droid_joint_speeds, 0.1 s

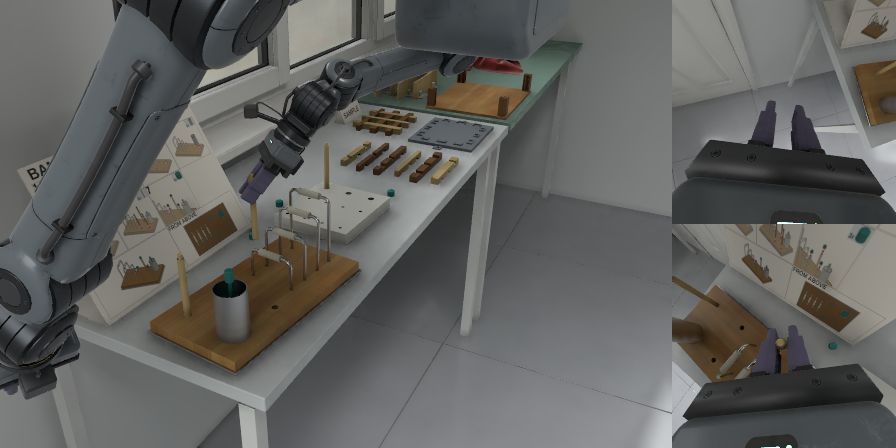R joints 25 33 -67 107 -23 -48 -124, 423 5 955, 46 43 -78, 69 -73 0, 15. L joints 63 98 -119 94 2 18 -113, 341 575 977, 58 -27 -77, -42 -91 0, 25. Torso joints 598. Base. Camera -256 928 1483, 42 -78 -46, -88 -47 0

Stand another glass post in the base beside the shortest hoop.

[0.11, -0.55, -0.26, -0.28, 0.16, -0.22, -0.13, 1.00, 0.00, 0.00, 0.00, 0.00, 0.00, 0.00, 0.00, 0.73, 0.000, 0.000, 0.000, 0.00]
